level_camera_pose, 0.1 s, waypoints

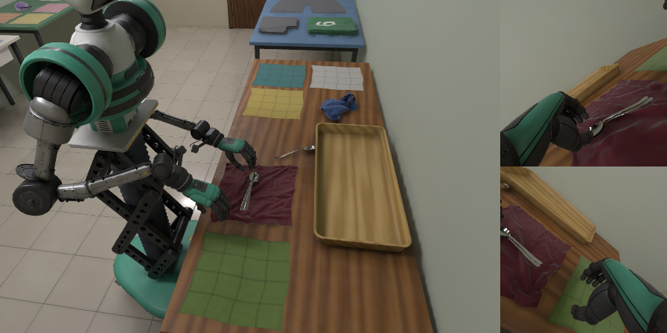R -137 778 685, 9 100 -1, 98 -9 -15, 50, tips 15 14 124, 21 79 125, 4 79 125, -13 80 122, -28 81 110. L -43 838 946, 44 87 -22, -82 49 28, 22, tips 15 -28 124, 21 -65 125, 4 -65 125, -13 -66 122, -28 -68 110. Base. Camera 1680, -2 66 75, 100 3 0
R466695421509600499598491485050t500500500i500500500m500500500r500500500l500500500 L489710487544587478418549528022t500500500i500500500m500500500r500500500l500500500 B500500500

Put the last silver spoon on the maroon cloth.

R466694421509600499599491485050i500499500m500498500 L494709490545586476418550528023t500501500r500499500l500499500
